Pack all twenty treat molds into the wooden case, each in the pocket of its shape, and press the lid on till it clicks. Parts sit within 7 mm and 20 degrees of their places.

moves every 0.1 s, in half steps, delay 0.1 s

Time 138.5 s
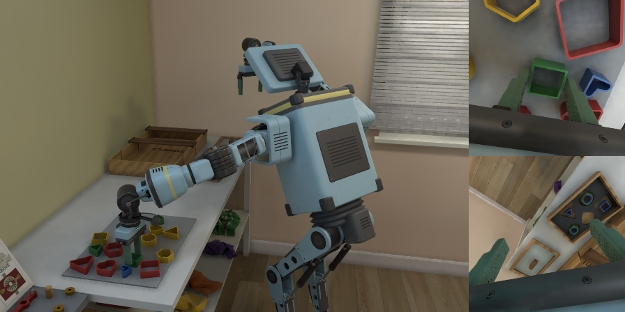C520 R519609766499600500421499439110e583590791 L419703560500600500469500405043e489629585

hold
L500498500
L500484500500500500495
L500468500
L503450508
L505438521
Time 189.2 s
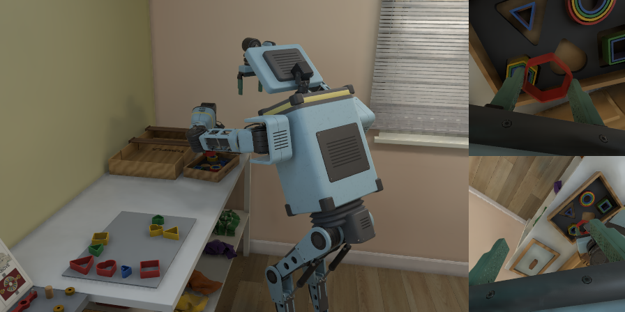C520 R519609766499600500421500439110e583590791 L468688784501600500422500438058e463647708

L511520534e527494529
L503514514
L499504504502500499500
hold
L500500500
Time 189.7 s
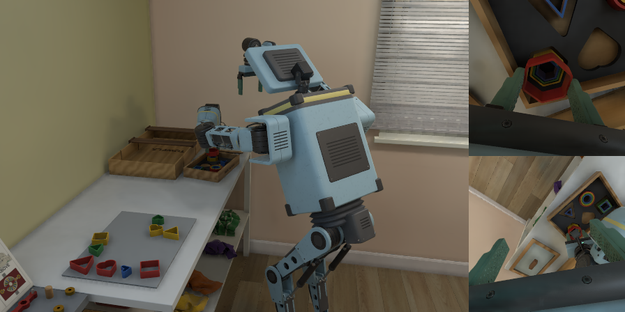C520 R519609766499600500421500439110e583590791 L471692793500600500421500438058e470646716

hold
L497506499
L497512499
L500514500
L500514500500502500500
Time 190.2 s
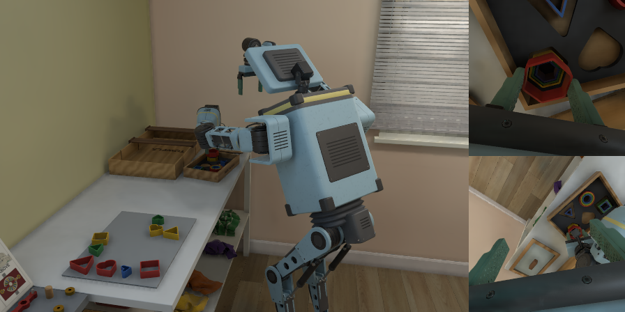C520 R519609766499600500421499439110e583590791 L471694792500600500421500438058e470647716

L500512500
L500512500
L500516500
L500518500
L500516500
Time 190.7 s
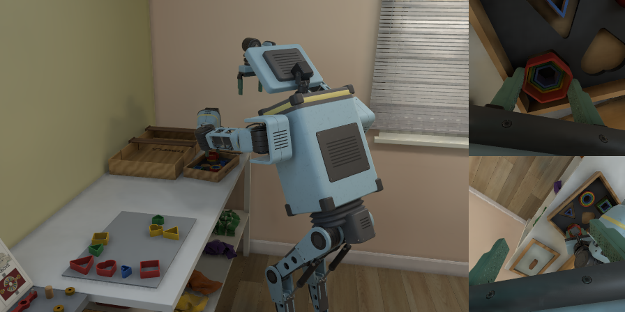C520 R519609766499600500421499439110e583590791 L471698792500600500421500439058e470649716

L500512500
L500512500
L500514500
hold
hold
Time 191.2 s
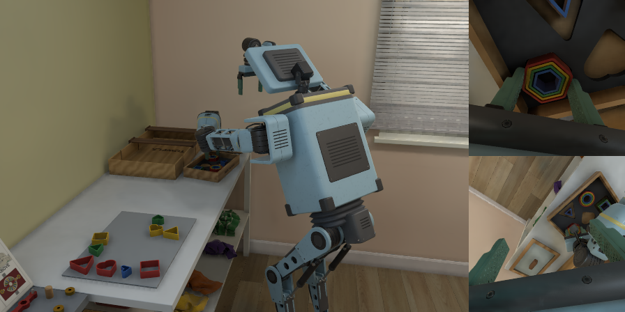C520 R519609766499600500421499439110e583590791 L471701793500600500421500439058e471651716

L500502500500500500510
L500502500500500500506
hold
hold
L500496500
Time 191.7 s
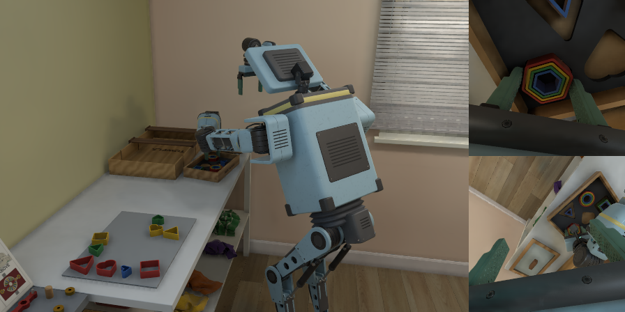C520 R519609766499600500421499439110e583590791 L471701793500600500421500439064e471651716

L500484500
L500468500
L504448501
L512430498
L532442496
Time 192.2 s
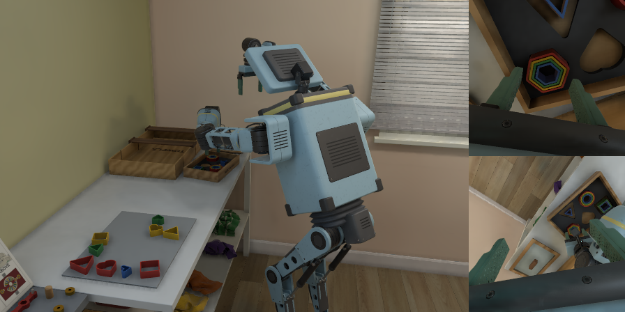C520 R519609766499600500421500439110e583590791 L472693793500600500421500439064e470648716

L551468494e498486501
L552488493e501496502
L542496494
L524500496
hold
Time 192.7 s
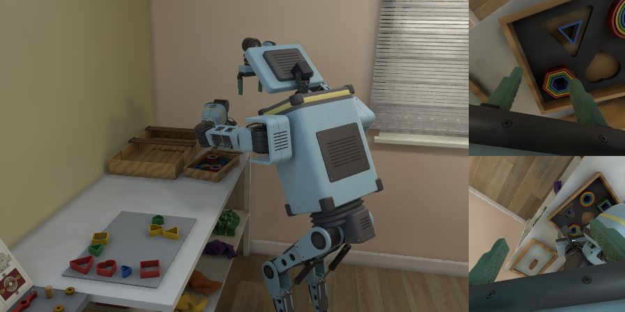C520 R519609766499600500421499439110e583590791 L483686791500600500421500439064e470645716

hold
hold
B499503500
B496510501
B493517502
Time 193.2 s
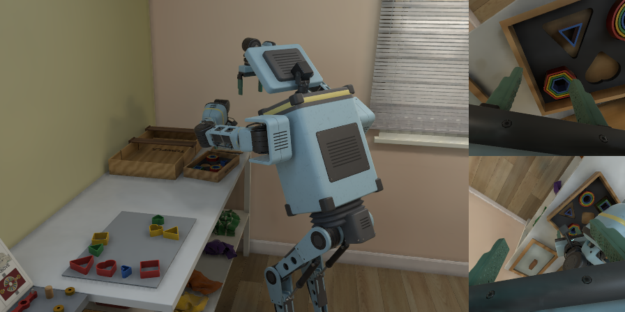C520 R519609766499600500421499439110e583590791 L483686790500600500421500439064e470645716

B491524502
B489528502
B488531503
B487532503
B488531502
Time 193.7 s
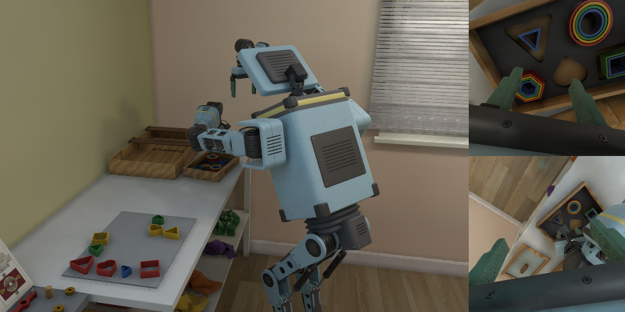C520 R510609752499600500422499438110e574590779 L474686776500600500421500438064e462645703

B489528502
B491524502
B493518502
B496510501
hold
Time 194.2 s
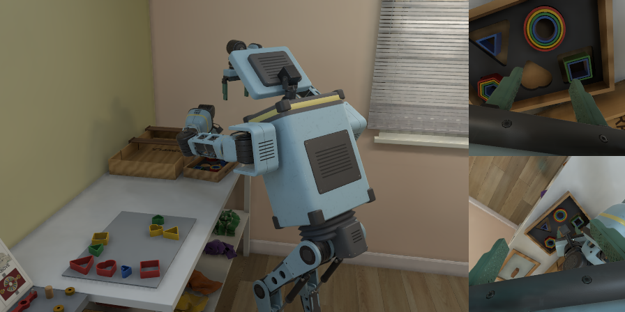C520 R501609738499600500422500437110e566590765 L466686762500600500422500438064e454645689

hold
hold
hold
hold
hold
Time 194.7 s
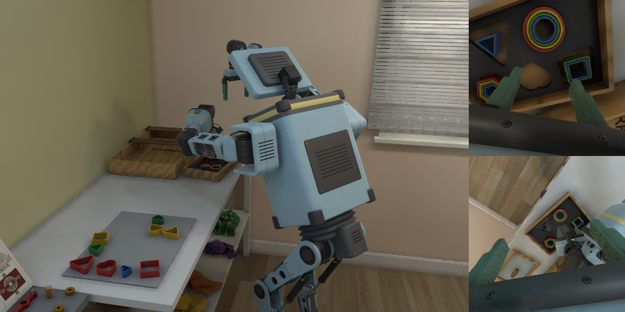C520 R502609739499600500422499437110e565590765 L466686763500600500422500438064e454645688

hold
L496500482500498500476
L491502461
L482502434500496500500
L478502410500494500500e440500421
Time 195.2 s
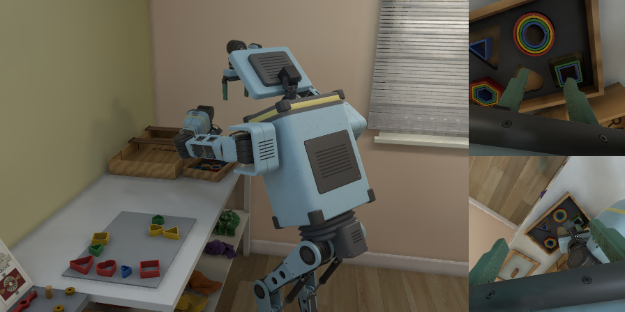C520 R502609739499600500422499437110e565590765 L465686757500600500422500437042e451647685

L476504396499492498500e437494405
L475502393499492498500e446502402
L474504391499492498500e456508399
L474504391498494501500
L474502391498494501500
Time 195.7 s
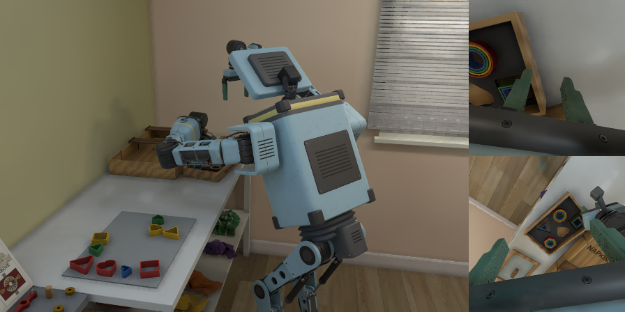C520 R502609739499600500422499437110e565591765 L458687728500600501427500432040e436648659

L474504391499492498500
L475504393499492498500
L473504393498494501500
L473502393498494501500
L474504391499492498500
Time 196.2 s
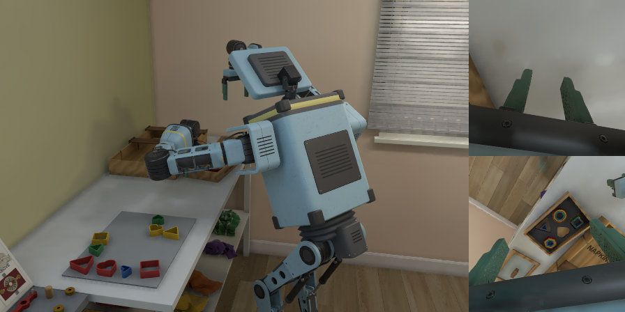C520 R502609739499600500422499437110e565591765 L451688698499600500431500427040e431647629

L474504391499492498500
L474504391499494498500
L475502393500494500500
L475504393498492501500
L475504393498492501500
